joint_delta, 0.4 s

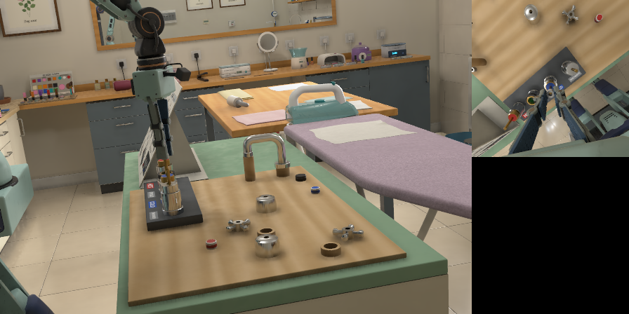R joints -11 12 4 120 -1 48 41, 411 95 161, 1 0 -100, -44 -90 0, 17. Torso joints 377. Base. Camera 365 -1171 436, 16 96 -24, 98 -19 -10

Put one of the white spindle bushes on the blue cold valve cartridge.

R499518499511498471501492 B500500500
